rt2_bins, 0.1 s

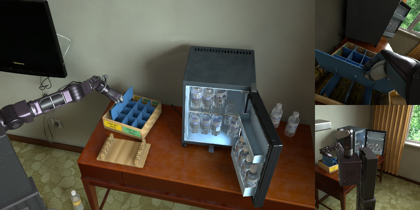R 201 -758 163, 11 -36 -93, -89 -44 6, 0, tips 12 33 104, 20 43 106, 5 44 105, -9 36 47, -18 35 43. Base. Camera -1198 -182 1425, 64 -39 -66, -54 -84 -3

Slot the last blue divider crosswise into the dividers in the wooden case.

0 128 128 128 128 128 128 255 128 128 128 128 128 128 128 128 128 128 128 128 128 128 128 128 128 128
